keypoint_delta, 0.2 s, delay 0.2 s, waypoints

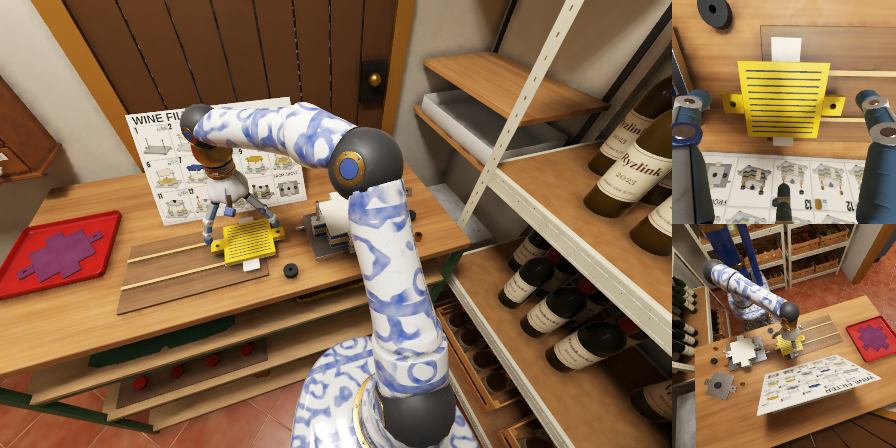R -238 496 467, 0 100 3, -98 0 20, 142, tips 0 -91 141, 78 45 142, -79 45 141. Base. Camera 592, 0 74 67, 100 0 0

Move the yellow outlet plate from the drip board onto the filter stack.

R500510500500501501500500501t500500500i500500500m500500501 B500499500
